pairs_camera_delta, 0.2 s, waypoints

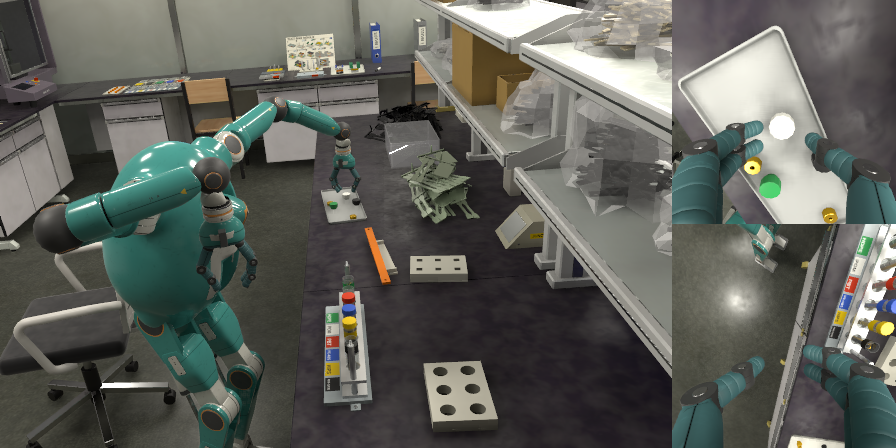R -220 119 1230, 8 91 41, 96 -18 20, 42, tips 0 -30 146, 12 29 146, -12 29 147. L 40 -142 2348, 8 91 41, 92 9 -37, 45, tips 0 32 145, 12 -30 147, -12 -30 146. Base. Camera 1702, -8 -91 -42

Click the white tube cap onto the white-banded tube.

R: position x=+0 y=+0 z=+0 grip=-1 thumb thumb_x=+0 thumb_y=+1 thumb_z=+0 index index_x=+0 index_y=+0 index_z=+0 middle middle_x=+0 middle_y=+0 middle_z=+0 | L: position x=+1 y=+0 z=+4 rotation rx=+0.3 ry=+0.2 rz=+0.0 grip=+1 thumb thumb_x=+0 thumb_y=+0 thumb_z=+0 index index_x=+0 index_y=-1 index_z=+0 middle middle_x=+0 middle_y=+0 middle_z=+0 | base forward=+0 left=+0 turn_left=+0.0
